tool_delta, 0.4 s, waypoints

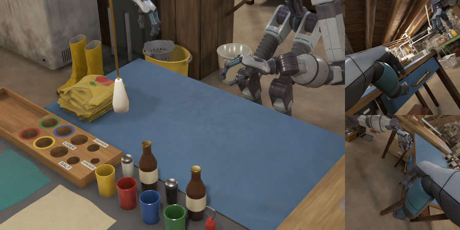R -138 919 2134, 0 100 0, 63 0 -78, 79, tips 21 8 153, 30 107 155, 6 107 155. L 207 1017 1816, -75 65 -7, 65 76 7, 34, tips 21 -31 153, 30 -85 155, 6 -85 155. Base. Camera 1805, -2 55 84, 100 3 0

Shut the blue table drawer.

R500500500500500499501t500500500i500500500m501499500 L504492478494495497506t500502500i500497500m500497500 B500500500
